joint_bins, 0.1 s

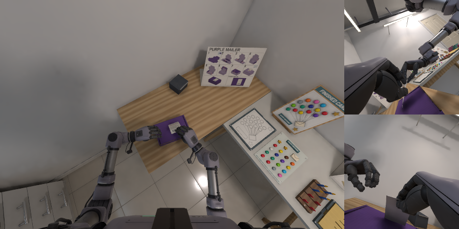R joints -26 -6 113 95 -42 -86, 379 -32 149, 57 64 -52, 54 20 82, 0, tips 15 39 124, 21 50 125, 5 51 125, -11 50 121, -28 48 109. L joints -11 15 106 101 -76 -84, 347 82 151, 13 -76 -63, -11 62 -78, 8, tips 15 -35 124, 21 -58 126, 5 -59 126, -12 -58 121, -31 -60 110. Torso joints 569. Base. Head 0 69. Camera 216 0 856, 36 0 -93, 0 -100 0

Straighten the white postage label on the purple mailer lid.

130 129 121 135 128 120 0 128 128 128 128 128 128 128 128 128 128 128 128 128 128 128 135 124 119 125 125 126 23 128 128 128 128 128 128 128 128 128 128 128 128 128 128 128 128 128 128 128 128 128
